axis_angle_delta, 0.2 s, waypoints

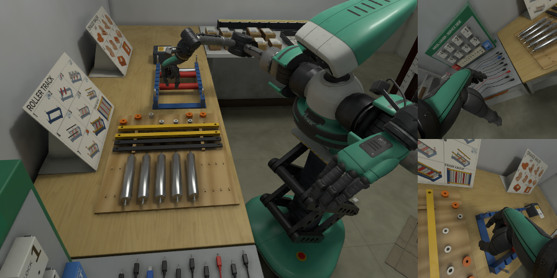R 487 -453 155, -1 10 -99, 46 -88 -10, 22, tips 15 21 124, 15 73 126, 6 43 74, -10 40 66, -22 39 59. L 419 344 302, 0 1 -100, -99 17 0, 96, tips 15 12 123, 21 -106 124, 4 -106 125, -13 -107 122, -28 -104 102. Base. Camera 827 559 710, -36 -70 -62, -90 43 4

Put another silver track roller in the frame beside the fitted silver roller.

right position: 1.2 5.3 -0.2; rotation: -0.05 -0.10 0.99 6.0; gripper: 2.2; thumb: 0.0 0.0 0.0; index: 0.0 0.0 0.1; middle: 0.0 0.0 0.0; ring: 0.0 0.0 0.0; little: 0.0 0.0 0.0
left position: 0.0 0.0 0.0
base: 0.0 0.0 0.0
